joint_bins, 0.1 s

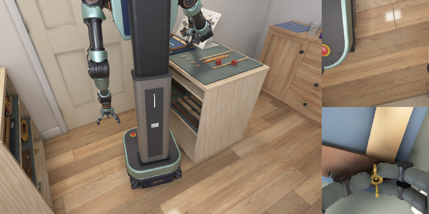R joints 17 36 81 35 -100 53, 490 -469 843, 0 0 -100, 53 -85 0, 5, tips 0 -13 130, 12 9 130, -12 9 130. L joints -32 4 66 0 -35 -89, 80 286 489, 0 6 -100, 3 100 6, 126, tips 0 75 145, 12 -74 147, -12 -74 147. Torso joints 737. Base. Camera -1036 195 1480, 75 -20 -62, -26 -97 0

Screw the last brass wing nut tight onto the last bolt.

127 128 129 128 129 167 0 128 128 128 128 128 128 128 128 128 128 128 128 128 128 128 255 128 128 128 128 128 128 128 128 128 128 128 128 128
